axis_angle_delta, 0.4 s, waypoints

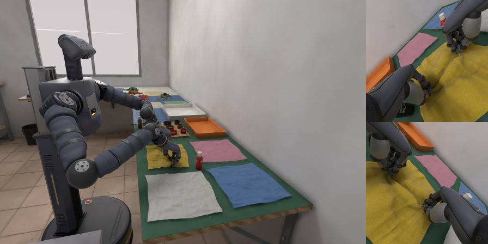R 528 -161 17, -1 5 -100, 87 49 2, 0, tips 20 53 118, 23 61 127, 4 55 124, -13 52 122, -27 53 109. L 496 -7 17, 1 -5 -100, -99 11 -2, 0, tips 15 -38 122, 21 -49 125, 8 -48 123, -12 -47 122, -28 -49 109. Base. Camera 518 -1020 522, 8 94 -33, 100 -7 3

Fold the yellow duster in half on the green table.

right position: 0.0 0.0 1.8; rotation: -0.02 -1.00 0.02 0.9; thumb: 0.1 2.4 -1.6; index: -0.3 -3.0 -1.3; middle: 0.1 -0.9 -0.4; ring: 0.0 0.1 0.0; little: 0.0 0.0 0.0
left position: 0.0 0.0 1.8; rotation: 0.39 -0.92 -0.02 0.9; thumb: 0.7 -3.8 -2.2; index: -0.3 2.6 -1.4; middle: -0.2 0.8 -0.4; ring: 0.0 0.0 0.0; little: 0.0 0.0 0.0
